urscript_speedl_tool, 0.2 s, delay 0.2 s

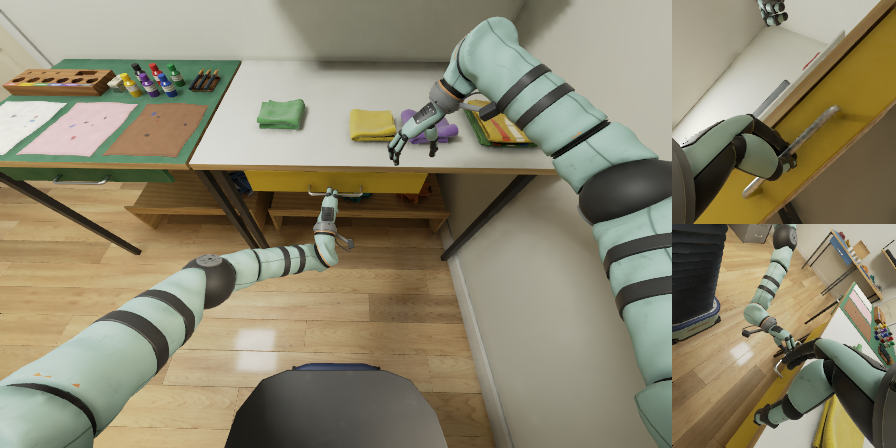R 179 353 405, 22 98 0, -97 22 -6, 68, tips 13 -1 104, 18 79 105, 4 80 105. L -8 533 450, 8 36 93, -3 93 -36, 0, tips 12 -35 103, 17 -40 103, 4 -35 102. Base. Head 0 41. Camera 1224, 0 85 53, 100 0 0

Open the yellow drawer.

speedl(in_tool([0.000, 0.000, 0.000, 0.00, 0.00, 0.00]), a=5) # right
rq_move(41) # right
set_thumb([0.000, 0.000, 0.000]) # right
set_index([0.000, 0.000, 0.000]) # right
set_middle([0.000, 0.000, 0.000]) # right
speedl(in_tool([-0.003, 0.011, -0.027, 0.00, 0.00, 0.00]), a=5) # left
rq_move(254) # left
set_thumb([0.000, 0.000, 0.000]) # left
set_index([0.000, 0.000, 0.000]) # left
set_middle([0.000, 0.000, 0.000]) # left
set_base([0.000, 0.000, 0.00])
set_head([0.00, 0.00])
